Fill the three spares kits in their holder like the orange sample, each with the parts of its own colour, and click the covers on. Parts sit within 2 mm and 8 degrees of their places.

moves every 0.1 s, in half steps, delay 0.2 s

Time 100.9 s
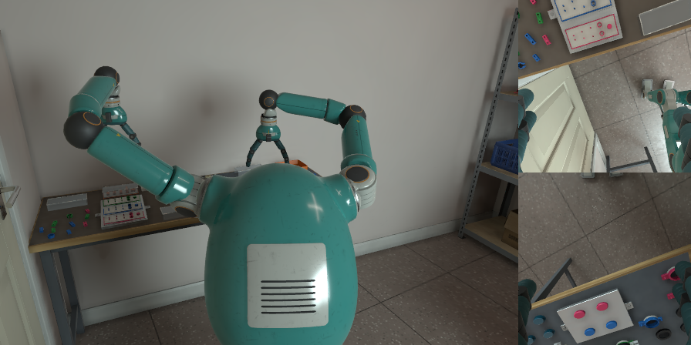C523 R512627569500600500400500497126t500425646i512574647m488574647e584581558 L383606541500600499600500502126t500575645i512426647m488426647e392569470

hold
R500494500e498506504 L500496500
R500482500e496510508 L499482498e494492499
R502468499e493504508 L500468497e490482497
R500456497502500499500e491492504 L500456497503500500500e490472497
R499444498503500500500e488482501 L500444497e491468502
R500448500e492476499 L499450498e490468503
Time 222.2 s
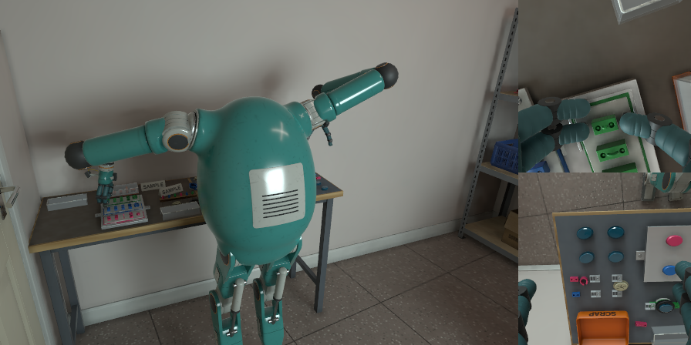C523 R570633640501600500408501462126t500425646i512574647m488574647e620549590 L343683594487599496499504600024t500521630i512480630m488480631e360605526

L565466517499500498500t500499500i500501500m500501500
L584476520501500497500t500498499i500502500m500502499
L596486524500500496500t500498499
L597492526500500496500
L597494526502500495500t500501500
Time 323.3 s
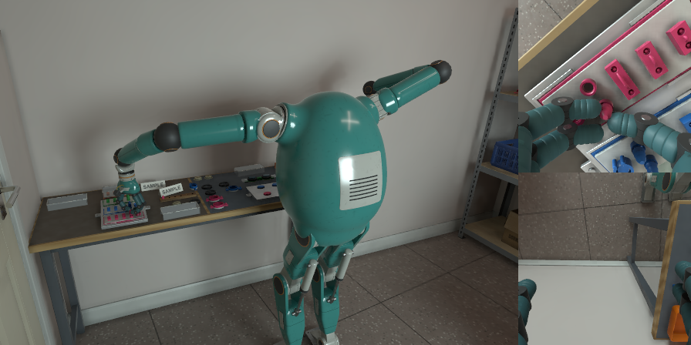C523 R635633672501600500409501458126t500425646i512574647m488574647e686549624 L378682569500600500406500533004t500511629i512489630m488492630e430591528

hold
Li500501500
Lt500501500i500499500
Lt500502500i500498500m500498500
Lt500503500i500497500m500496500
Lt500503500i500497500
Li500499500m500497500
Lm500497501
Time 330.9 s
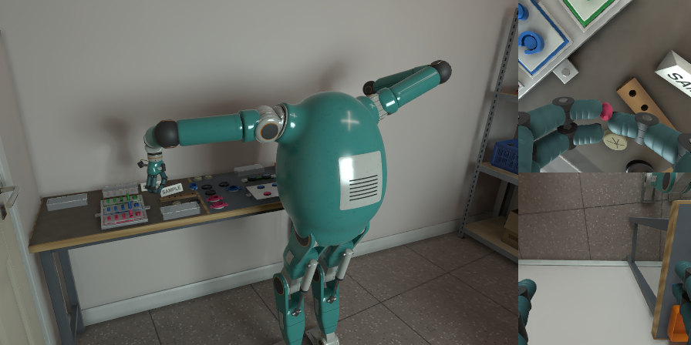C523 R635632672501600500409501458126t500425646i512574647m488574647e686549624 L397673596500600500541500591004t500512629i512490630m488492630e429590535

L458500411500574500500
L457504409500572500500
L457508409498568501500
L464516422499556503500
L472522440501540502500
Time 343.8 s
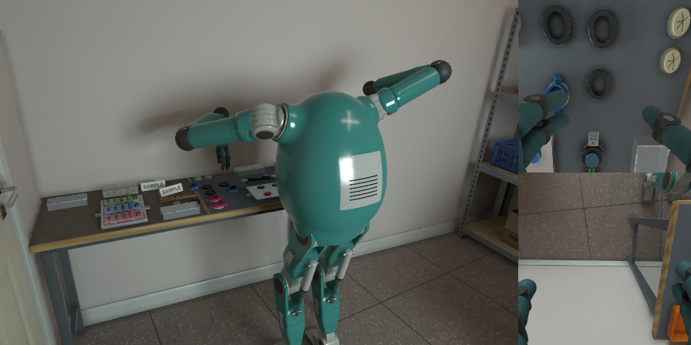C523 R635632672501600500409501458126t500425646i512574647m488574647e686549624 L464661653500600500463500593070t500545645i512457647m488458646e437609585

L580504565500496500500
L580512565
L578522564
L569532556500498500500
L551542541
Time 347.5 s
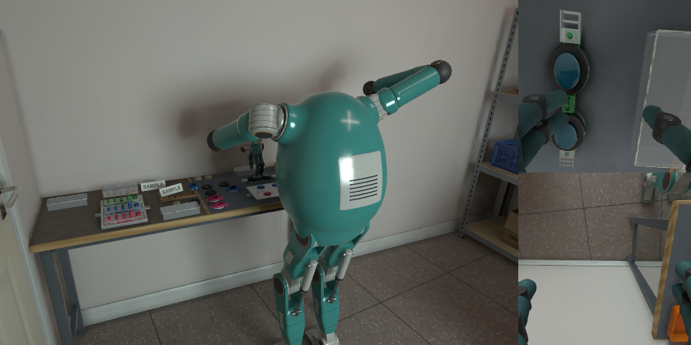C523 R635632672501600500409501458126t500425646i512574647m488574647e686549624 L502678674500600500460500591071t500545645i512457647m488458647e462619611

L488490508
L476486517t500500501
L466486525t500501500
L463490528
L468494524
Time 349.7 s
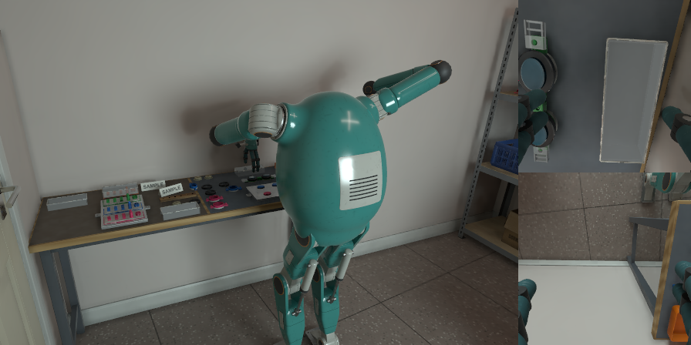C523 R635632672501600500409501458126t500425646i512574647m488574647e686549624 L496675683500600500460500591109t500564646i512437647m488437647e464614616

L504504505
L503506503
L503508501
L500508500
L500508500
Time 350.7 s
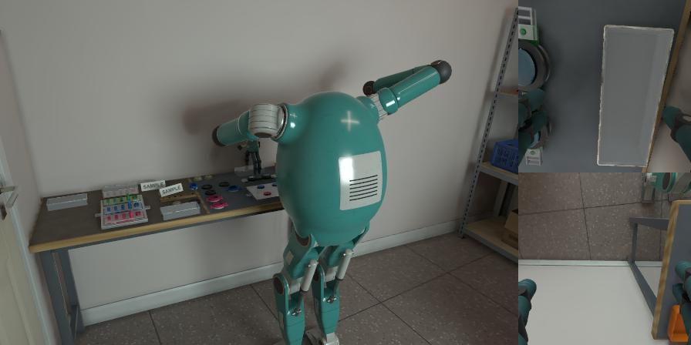C523 R635632672501600500409501458126t500425646i512574647m488574647e686549624 L497679684500600500460500591110t500564646i512437647m488437647e467615617

hold
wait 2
Lt500498500i500502500m500502500
Lt500494501m500503501
L502502499t500496500i500502500m500503500
L501502497t500498500m500501500
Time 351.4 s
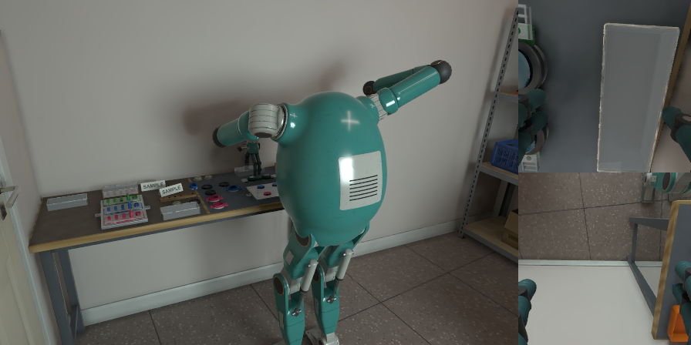C523 R635632672501600500409501458126t500425646i512574647m488574647e686549624 L497680684500600500460500592109t500564646i512437647m488438647e467616617

L501500497t500496501i500504501m500504501
L501500497t500491501i500508501m500507501
L503500497t500490501m500507501
L501500496t500499499i500502499m500502499
L501500496t500499499i500501499m500501499
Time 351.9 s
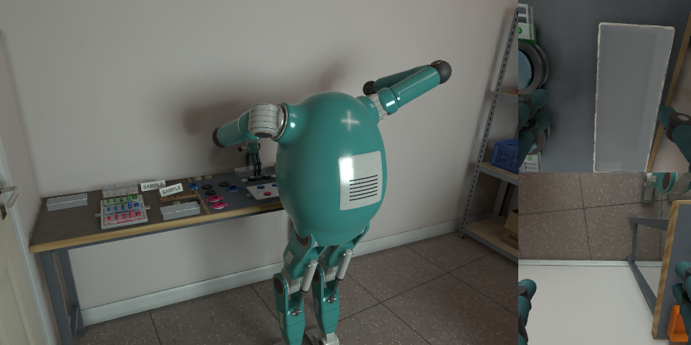C523 R635632672501600500409501458126t500425646i512574647m488574647e686549624 L498680684500600500460500591097t500557647i512442648m488443648e467616617

L501500496t500503499i500502499m500501499
L502500495t500496499i500504499m500503499
Lt500497500i500504500m500504500
L501500497t500493500i500505500m500504500
L501500497t500498500i500506500m500505500
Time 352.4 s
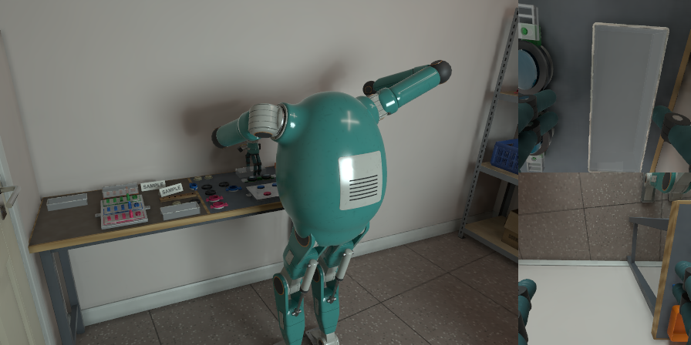C523 R635632672501600500409501458126t500425646i512574647m488574647e686549624 L498680683500600500460500591090t500554646i512447647m488447647e466617616

L501500497t500499500
L499500503t500499500i500505500m500505500
L498500505t500498500m500504500
Lt500497500
Lt500497500m500502500
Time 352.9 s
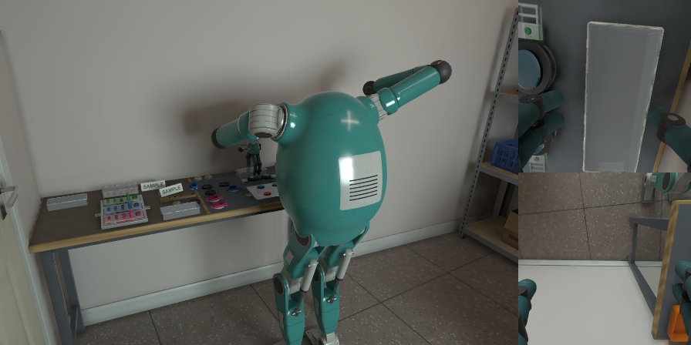C523 R635632672501600500409501458126t500425646i512574647m488574647e686549624 L498681682500600500460500591078t500549646i512455646m488454647e466617616

Lt500501500i500501500
Lt500497500i500505500m500504500
L499500503i500502500m500502500
L497502503i500502500m500502500
L498502505500502500500t500492500i500505500m500506500
L498504505500504500500t500499500i500499500m500499500
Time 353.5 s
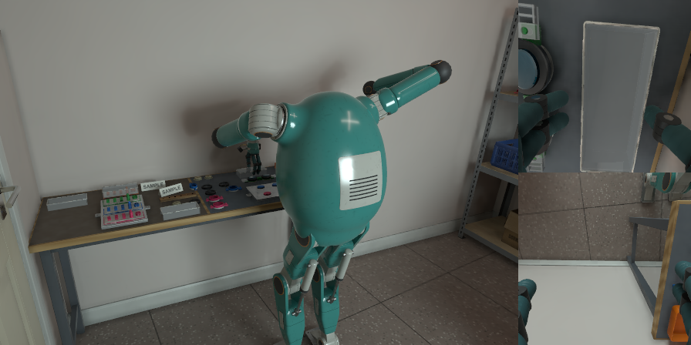C523 R635632672501600500409501458126t500425646i512574647m488574647e686549624 L498681683500600500460500591069t500545646i512459647m488458647e466617616

L498504505
Lm500497500
hold
Lt500496500i500504500m500504500
Lt500495500i500505500m500505500
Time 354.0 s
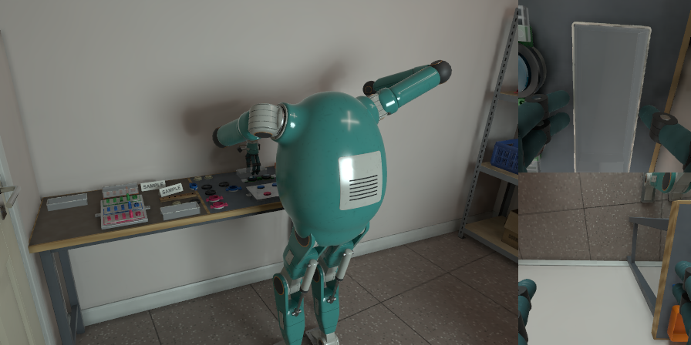C523 R635632672501600500409501458126t500425646i512574647m488574647e686549624 L497681684500600500461500592067t500543646i512459647m488458647e467616617

Lt500495500i500505500m500505500
Lt500495500i500505500m500505500
Lt500495500i500505500m500505500
Lt500495500i500505500m500505500
Lt500497500i500502500m500502500
Lt500492498i500505499m500505499
Lt500487497i500509498m500509498
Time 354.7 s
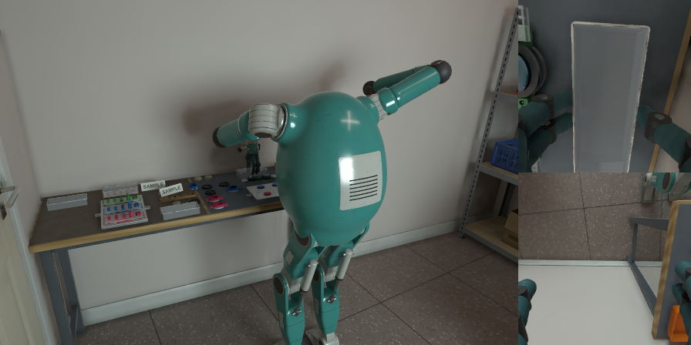C523 R635632672501600500409501458126t500425646i512574647m488574647e686549624 L497681684500600500461500592054t500536646i512465647m488465647e467616617

Lt500486497i500510498m500510498
Lt500486497i500511498m500511498
L500494500t500486497m500511498
L500488500
L500480500
L500478500
L500486500
hold
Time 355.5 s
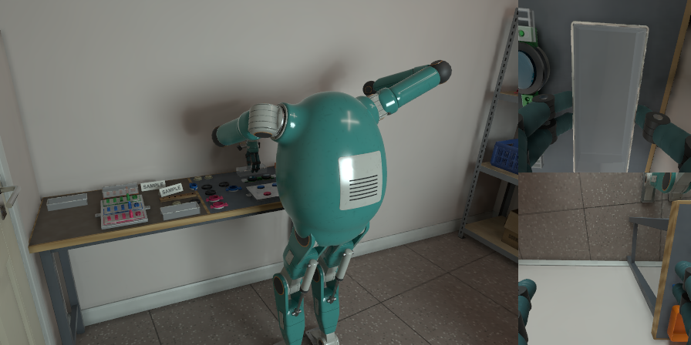C523 R635632672501600500409501458126t500425646i512574647m488574647e686549624 L497678684500600500461500592052t500535645i512466646m488466646e466615617

hold
L495486498
L488470491
L470460477
L451462462
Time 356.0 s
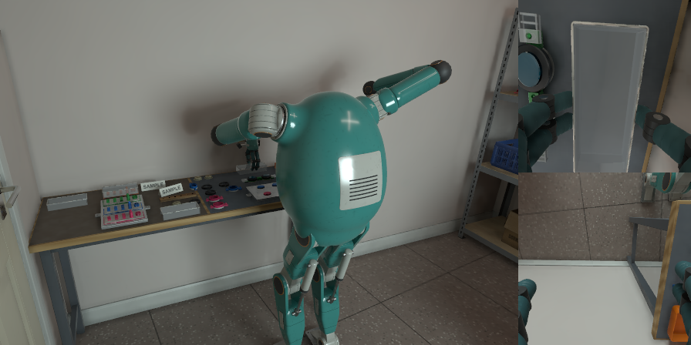C523 R635633672501600500409501458126t500425646i512574647m488574647e686549624 L497676683500600500461500592052t500535645i512466646m488466646e465614617

L433470448
L422480441
L418488436e436500427
L416494437500502500500
L415498435
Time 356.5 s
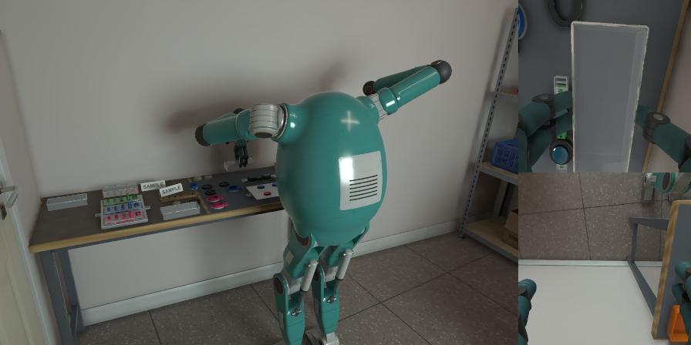C523 R635633672501600500409500458126t500425646i512574647m488574647e686549624 L482667672500600500461500592052t500535645i512466646m488466646e451611606

L416500437
L418502436
L418500436
L415500435
L416500437
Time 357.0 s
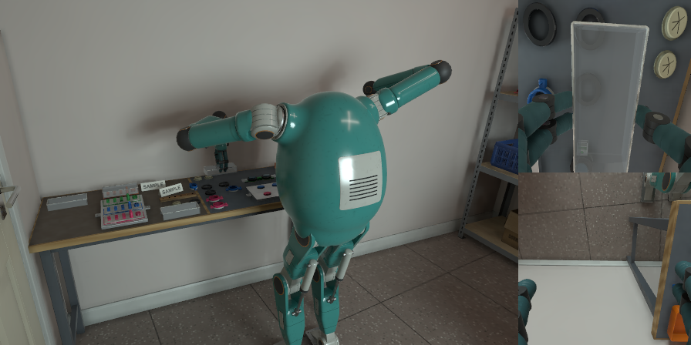C523 R635632672501600500409500458126t500425646i512574647m488574647e686549624 L457666653500600500462500592052t500535645i512466646m488466646e436609584

L416502437
L417502434
L418500436
L416500437500502500500
L416500437
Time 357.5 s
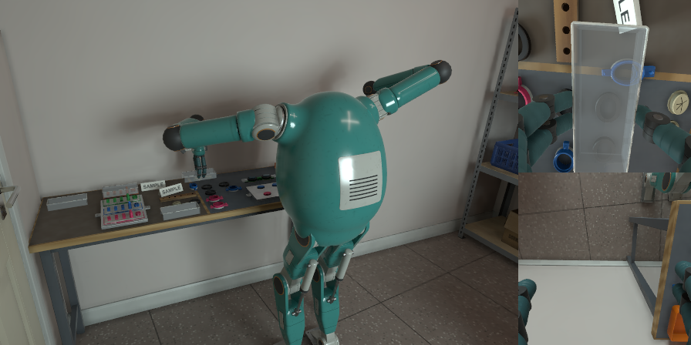C523 R635632672501600500409500458126t500425646i512574647m488574647e686549624 L434666635500600500462500593052t500535645i512466646m488466646e429602563

L418500436
L418500436
L417502434
L418500436
L416500437
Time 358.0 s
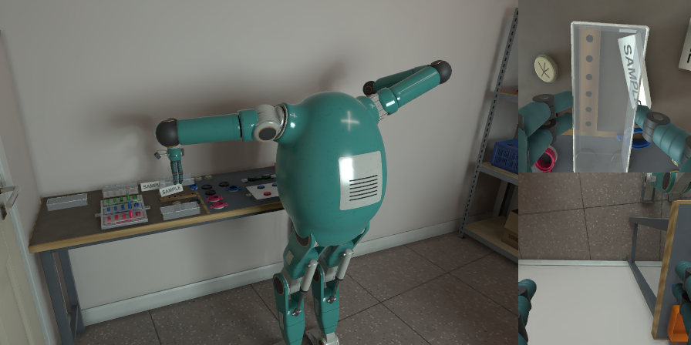C523 R635632672501600500409501458126t500425646i512574647m488574647e686549624 L411666617500600500463500593052t500535645i512466646m488466646e427593547

L418500436
L418502436500502500500
L418502436
L418504436
L416506437
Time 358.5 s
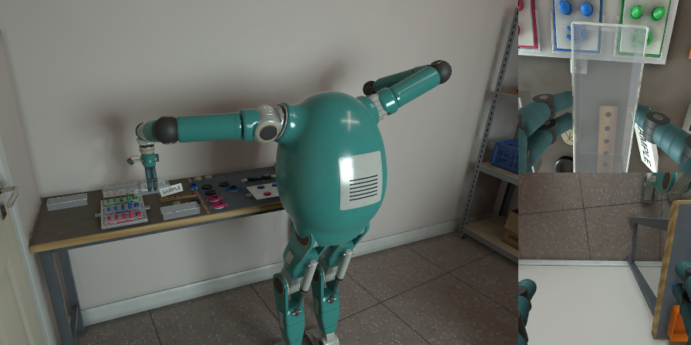C523 R635632672501600500409501458126t500425646i512574647m488574647e686549624 L388666599500600500463500593052t500535645i512466646m488466646e428588539

L421510439
L433514449
L450520461
L471524478
L489524493
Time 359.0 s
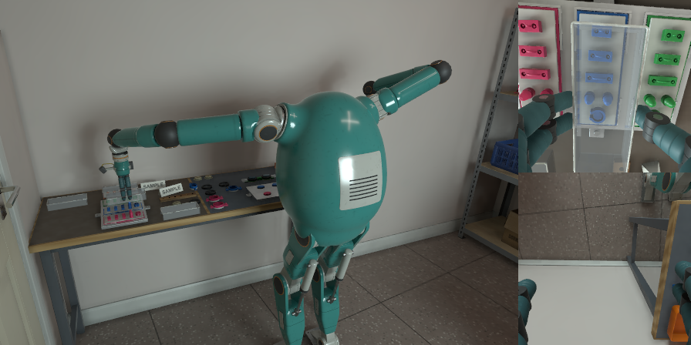C523 R635632671501600500409501458126t500425646i512574647m488574647e686549624 L368669583500600500464500593052t500535645i512466646m488466646e428592542

L500516500
hold
hold
hold
Lt500484497i500513498m500513498
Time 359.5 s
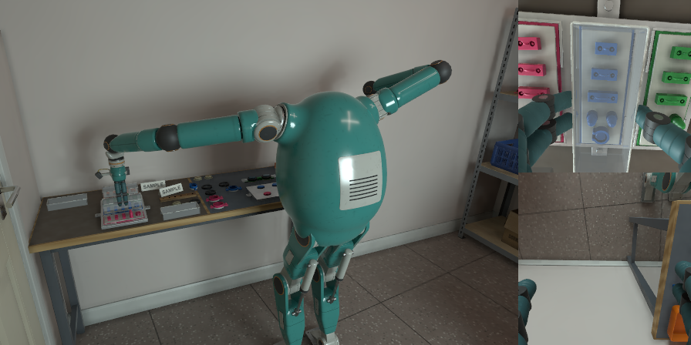C523 R635632672501600500409501458126t500425646i512574647m488574647e686549624 L365673581500600500464500593052t500535645i512466646m488465646e428596545

L499504498t500482496i500514497m500514497
L499508496i500515497m500515497
L499510496
L497510499
L497510499
L500508500
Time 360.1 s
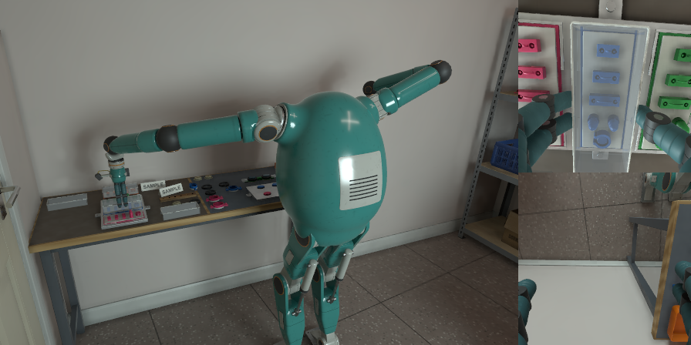C523 R635632672501600500409501458126t500425646i512574647m488574647e686549624 L365675580500600500464500593052t500535645i512466646m488465646e428597545

L500508500
L500508500
L500508500
L500512500
L500514500
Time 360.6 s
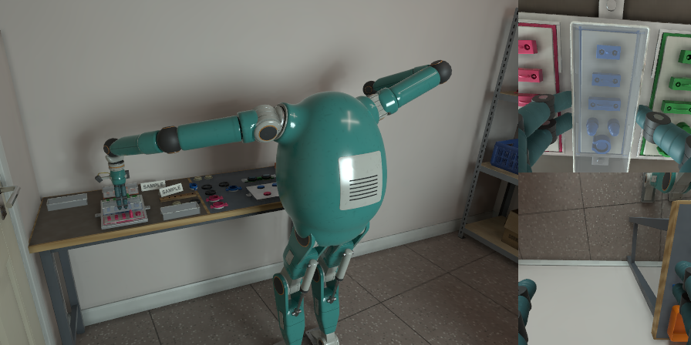C523 R635632672501600500409501458126t500425646i512574647m488574647e686549624 L365676580500600500464500593052t500535645i512466646m488466646e428598546

L500516500
L501520502
L501524502501500497500
hold
hold
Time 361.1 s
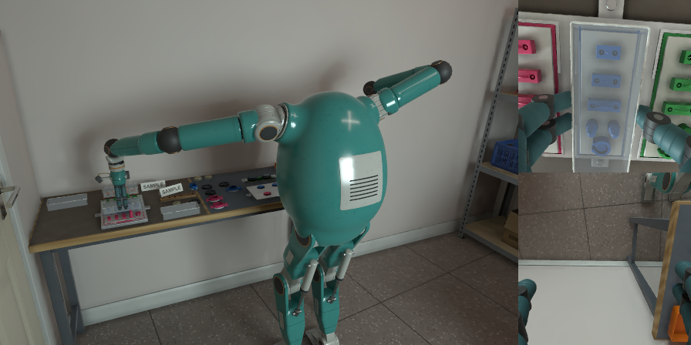C523 R635633671501600500409500458126t500425646i512574647m488574647e686549624 L365677580499600500463500593052t500535645i512466646m488466646e428599546

hold
L502514499t500491498i500507499m500507499
L502508499t500501500i500501500m500501500
L500508500t500501500i500499500m500499500
L500508500500500500500t500502500i500497500m500497500
L501504502t500503500i500496500m500496500
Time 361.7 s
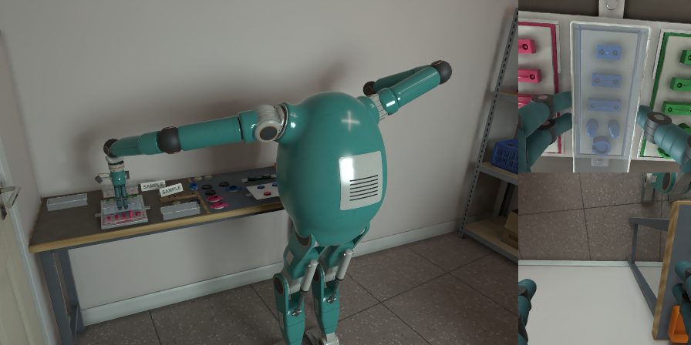C523 R635633672501600500409500458126t500425646i512574647m488574647e686549624 L365677580500600500463500593054t500536645i512465646m488465646e428599546

hold
L500496500
L500492500
L500482500i500499501m500499501
L504474499
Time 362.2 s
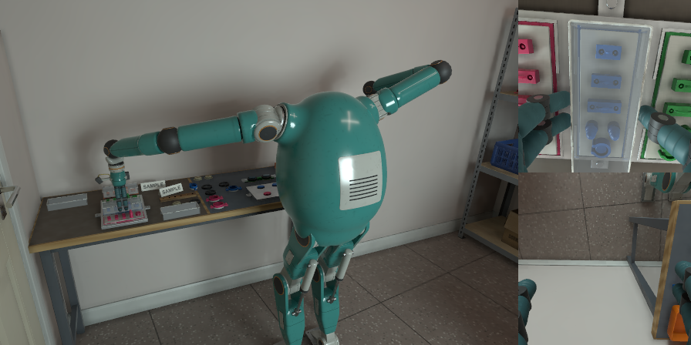C523 R635632672501600500409501458126t500425646i512574647m488574647e686549624 L365678580500600500463500593061t500540645i512461646m488461646e428599546

L524466496
L549464493t500504500i500497500m500497500
L571474490500498500500
L587486488i500497500
L594494490
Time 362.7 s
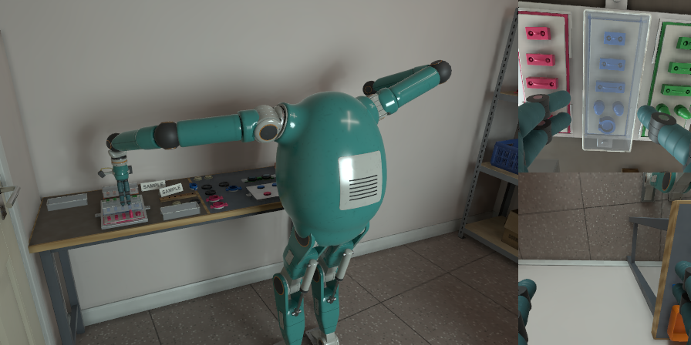C523 R635632672501600500409501458126t500425646i512574647m488574647e686549624 L370670580500600500463500593064t500541645i512460647m488460647e428591538

L597498491
L597502491499498498500
L596504489
L594506490
L590510489
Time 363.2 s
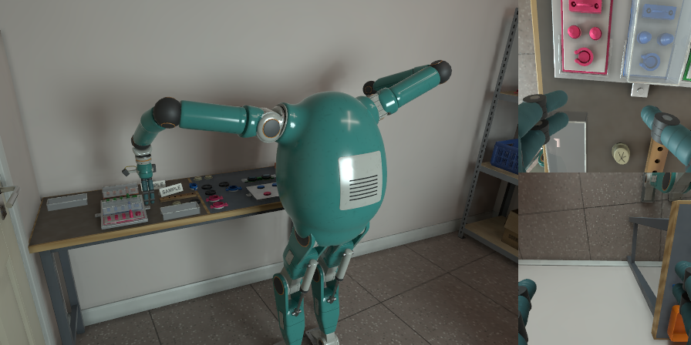C523 R635632672501600500409501458126t500425646i512574647m488574647e686549624 L395668577500600500462500592069t500544645i512457647m488458647e433569527

L576516492
L557522494500498500500
L530524496
L510522499
L501514502
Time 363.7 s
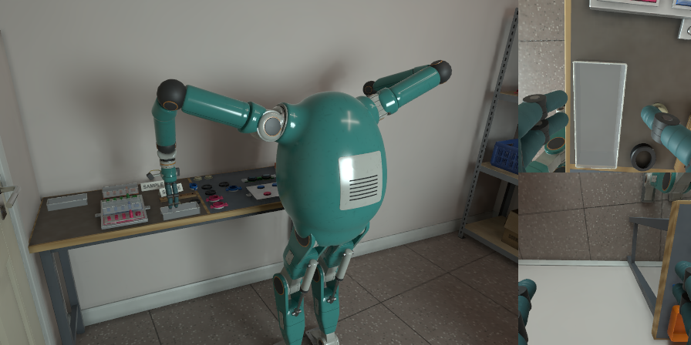C523 R635632672501600500409501458126t500425646i512574647m488574647e686549624 L416671575500600500461500592069t500544645i512457647m488458647e436557529

hold
hold
hold
L511502502
L522506507
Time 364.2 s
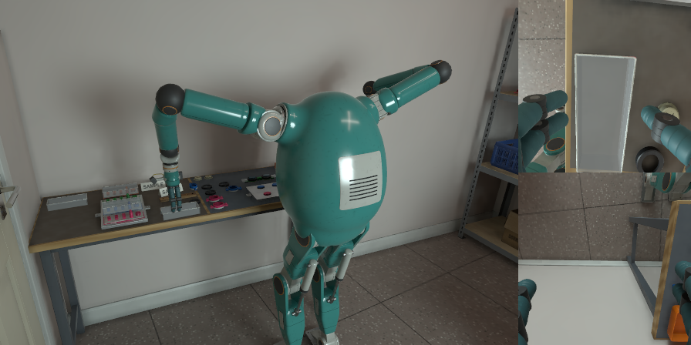C523 R635632672501600500409501458126t500425646i512574647m488574647e686549624 L419675574500600500461500592069t500544645i512457647m488458647e435560528

L524510508
L522512507
L515516505
L508516504
L503514501
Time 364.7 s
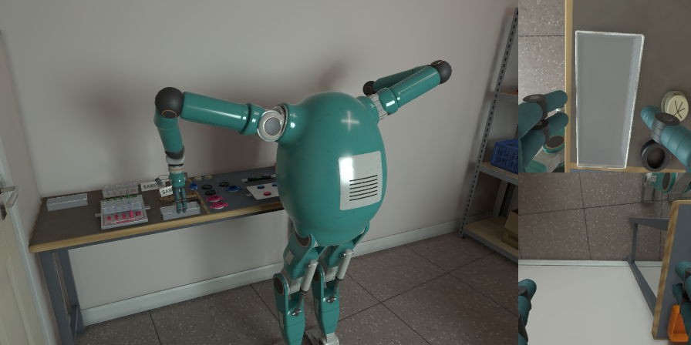C523 R635632672501600500409501458126t500425646i512574647m488574647e686549624 L424677576500600500461500592069t500544645i512457647m488458647e434563527

L500510500
L500506500
hold
hold
Lt500495500i500504500m500504500
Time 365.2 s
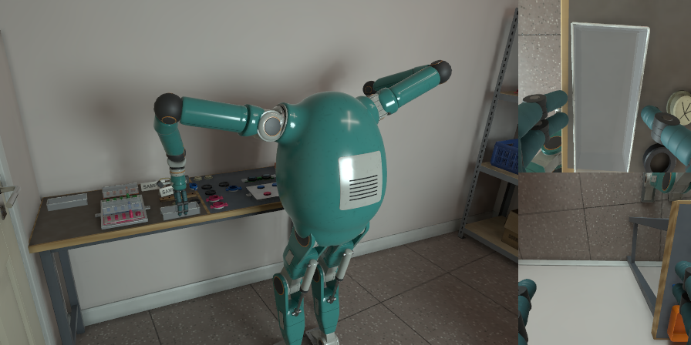C523 R635632672501600500409501458126t500425646i512574647m488574647e686549624 L425680576500600500461500592069t500544645i512457647m488458647e433567526

Li500505500m500505500
Lt500495500i500505500m500505500
Lt500495500i500505500m500505500
Lt500495500i500505500m500505500
Lt500495500i500505500m500505500
Lt500501500i500501500m500501500
Lt500495500i500503500m500503500
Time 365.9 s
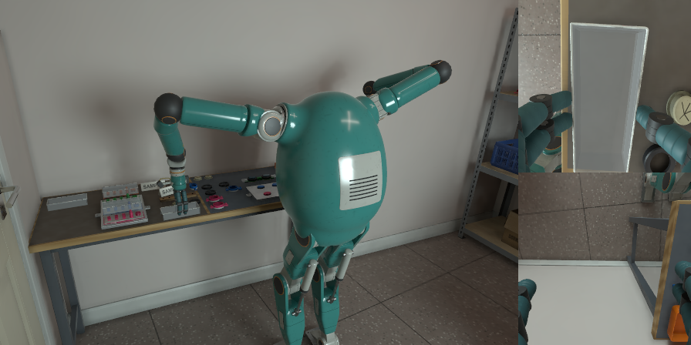C523 R635632672501600500409501458126t500425646i512574647m488574647e686549624 L425680576500600500461500592057t500537645i512463647m488463647e433567526

Lt500490498i500507499m500507499
Lt500485497i500510498m500510498
hold
L500494500t500486497i500511498m500512498
L500488500
L500482500
L502480499
L500486500
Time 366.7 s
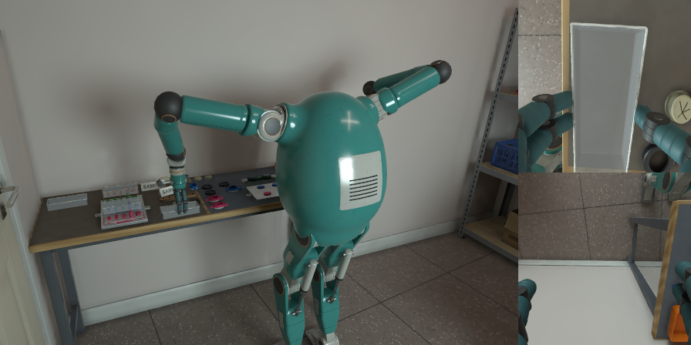C523 R635632672501600500409501458126t500425646i512574647m488574647e686549624 L425679576500600500461500592052t500534645i512466646m488466646e434565527

hold
hold
L495484498
L485468495
L462462488499502498500
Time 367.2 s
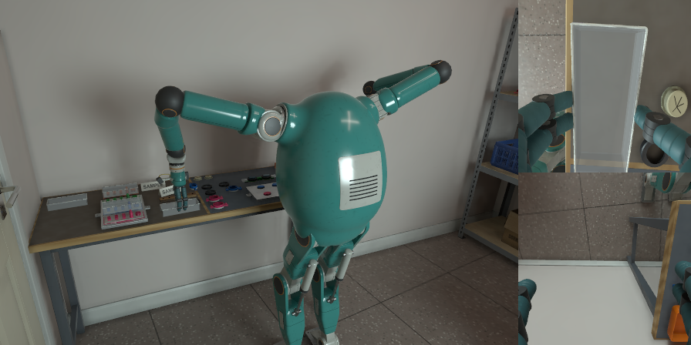C523 R635632672501600500409501458126t500425646i512574647m488574647e686549624 L425676576500600500461500592052t500535645i512466646m488466646e434562528

L435466483
L411474476502502499500
L397484473
L394494472500502500500
L392500471500504500500
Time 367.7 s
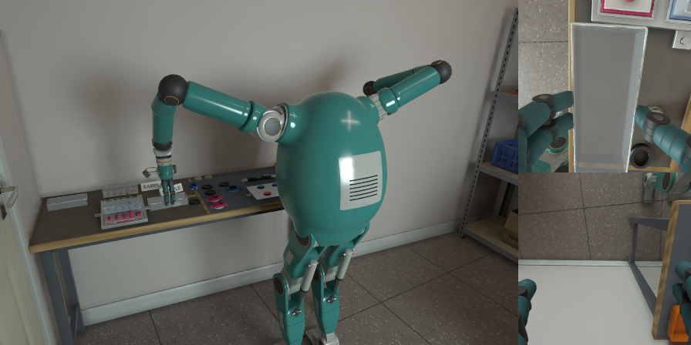C523 R635633672501600500409501458126t500425646i512574647m488574647e686549624 L411667573501600500461500592052t500535645i512466646m488466646e437554530

L392502471
L394506472
L411514476499502503500
L432522482
L462526490
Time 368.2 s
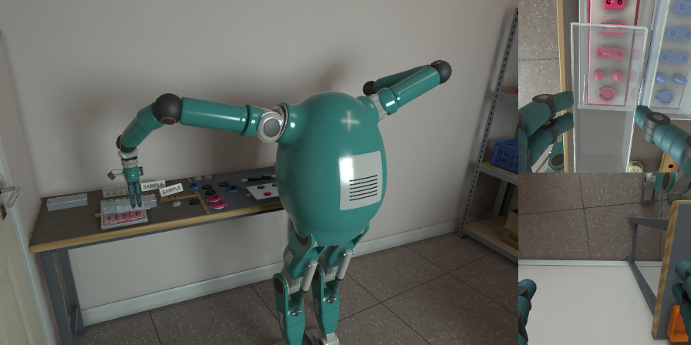C523 R635632672501600500409500458126t500425646i512574647m488574647e686549624 L381667565501600501463500593052t500535645i512466646m488466646e432570527

L488524496
L497514499
hold
L501502502500500500500
hold
